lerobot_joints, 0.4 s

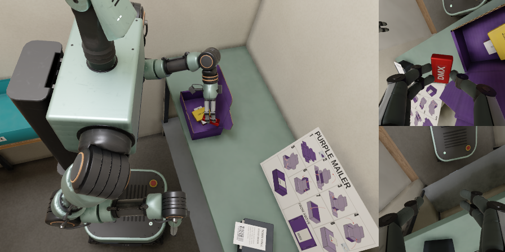R joints -32 1 137 5 -100 -80, 257 -223 77, 8 7 -99, 14 99 8, 67, tips 0 -43 145, 12 41 146, -12 42 146. L joints -7 14 129 46 -103 -80, 383 151 173, 15 -52 -84, 23 85 -48, 29, tips 0 23 145, 12 -25 147, -12 -21 146. Torso joints 817. Base. Camera 200 -455 1136, 8 50 -86, 100 0 10
{"right_j1.pos": -32.4, "right_j2.pos": 1.1, "right_j3.pos": 136.9, "right_j4.pos": 4.9, "right_j5.pos": -99.6, "right_j6.pos": -80.3, "right_grip.pos": 53, "right_thumb_x.pos": 0.0, "right_thumb_y.pos": -42.8, "right_thumb_z.pos": 145.3, "right_index_x.pos": 11.5, "right_index_y.pos": 41.1, "right_index_z.pos": 146.5, "right_middle_x.pos": -11.5, "right_middle_y.pos": 41.8, "right_middle_z.pos": 146.4, "left_j1.pos": -6.6, "left_j2.pos": 13.6, "left_j3.pos": 128.6, "left_j4.pos": 45.6, "left_j5.pos": -103.0, "left_j6.pos": -79.7, "left_grip.pos": 23, "left_thumb_x.pos": 0.0, "left_thumb_y.pos": 22.6, "left_thumb_z.pos": 145.4, "left_index_x.pos": 11.5, "left_index_y.pos": -25.2, "left_index_z.pos": 147.0, "left_middle_x.pos": -11.5, "left_middle_y.pos": -20.9, "left_middle_z.pos": 145.9, "t1.pos": 817.4, "forward.pos": 0.0, "left.pos": 0.0, "turn_left.pos": 0.0}

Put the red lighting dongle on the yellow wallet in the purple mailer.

{"right_j1.pos": -32.3, "right_j2.pos": 1.2, "right_j3.pos": 136.9, "right_j4.pos": 5.0, "right_j5.pos": -99.6, "right_j6.pos": -80.3, "right_grip.pos": 54, "right_thumb_x.pos": 0.0, "right_thumb_y.pos": -43.0, "right_thumb_z.pos": 145.3, "right_index_x.pos": 11.5, "right_index_y.pos": 41.4, "right_index_z.pos": 146.5, "right_middle_x.pos": -11.5, "right_middle_y.pos": 42.3, "right_middle_z.pos": 145.9, "left_j1.pos": -12.4, "left_j2.pos": 5.3, "left_j3.pos": 129.1, "left_j4.pos": 12.0, "left_j5.pos": -106.1, "left_j6.pos": -72.6, "left_grip.pos": 11, "left_thumb_x.pos": 0.0, "left_thumb_y.pos": 11.8, "left_thumb_z.pos": 142.2, "left_index_x.pos": 11.5, "left_index_y.pos": -13.2, "left_index_z.pos": 143.3, "left_middle_x.pos": -11.5, "left_middle_y.pos": -16.0, "left_middle_z.pos": 144.8, "t1.pos": 817.5, "forward.pos": 0.0, "left.pos": 0.0, "turn_left.pos": 0.0}
